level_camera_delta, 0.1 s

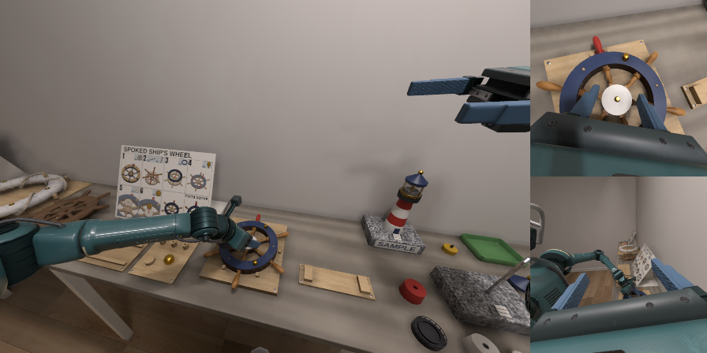R 238 31 260, -98 7 17, 16 -13 98, 110. L -55 466 394, 42 78 46, 74 0 -67, 66. Base. Camera 516, 0 51 86, 100 0 0

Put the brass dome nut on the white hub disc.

R500500500 L485482497496491503484 B500500500
